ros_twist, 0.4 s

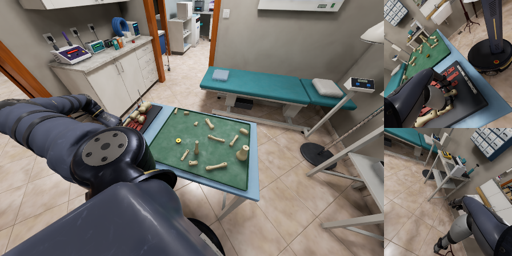R 383 -492 285, 0 0 -100, 99 -17 0, 96, tips 15 -12 123, 21 106 124, 4 106 125, -13 107 122, -28 104 102. L 67 673 36, 2 -3 -100, -53 84 -3, 10, tips 15 -34 124, 24 -58 125, 7 -60 125, -10 -40 61, -20 -38 56. Base. Head 51 48. Camera 100 61 590, 43 52 -74, 77 -63 0

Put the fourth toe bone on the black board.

right_twist: {linear: {x: 0.000, y: 0.000, z: 0.000}, angular: {x: 0.00, y: 0.00, z: 0.00}}
right_gripper: {position: 0.096}
right_thumb: {thumb_x: 0.000, thumb_y: 0.000, thumb_z: 0.000}
right_index: {index_x: 0.000, index_y: 0.000, index_z: 0.000}
right_middle: {middle_x: 0.000, middle_y: 0.000, middle_z: 0.000}
right_ring: {ring_x: 0.000, ring_y: 0.000, ring_z: 0.000}
right_little: {little_x: 0.000, little_y: 0.000, little_z: 0.000}
left_twist: {linear: {x: 0.000, y: 0.001, z: 0.014}, angular: {x: 0.00, y: 0.00, z: 0.00}}
left_gripper: {position: 0.016}
left_thumb: {thumb_x: 0.000, thumb_y: 0.007, thumb_z: 0.001}
left_index: {index_x: 0.000, index_y: -0.010, index_z: 0.000}
left_middle: {middle_x: 0.000, middle_y: -0.006, middle_z: 0.001}
left_ring: {ring_x: 0.000, ring_y: 0.000, ring_z: 0.004}
left_little: {little_x: -0.003, little_y: 0.001, little_z: 0.000}
cmd_vel: {linear: {x: 0.000, y: 0.000}, angular: {z: 0.000}}
head: {pan: 0.00, tilt: 0.00}
